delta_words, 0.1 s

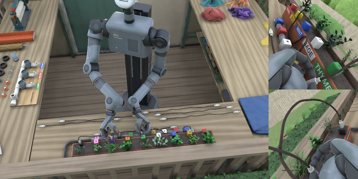R -171 1274 606, 45 53 -72, -89 20 -41, 0, tips 17 35 107, 25 58 109, 6 45 63, -14 43 56. L 8 1353 673, -25 31 -92, -96 -17 20, 0, tips 16 -35 107, 25 -57 109, 6 -45 63, -14 -43 56. Base. Camera 1412, -2 80 61, 100 3 0

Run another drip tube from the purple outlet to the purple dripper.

R up 1t502507497i499491494m500500500r500500500 L right 1 down 3 away 3 tipaway 0t502492496i499509494m500500500r500500500 B500500500
